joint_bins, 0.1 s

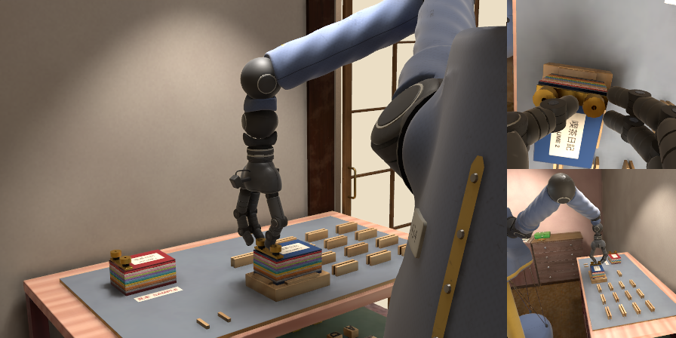R joints 45 126 -62 128 -66 12 156, 268 -735 129, 0 0 -100, 57 -82 0, 30, tips 0 -26 177, 15 27 178, -15 25 178. Torso joints 618. Base. Camera 381 585 552, -7 -98 -20, -100 8 -2

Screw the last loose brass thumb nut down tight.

126 129 129 128 130 129 92 48 128 128 128 128 128 128 128 128 128 128 128 128 128
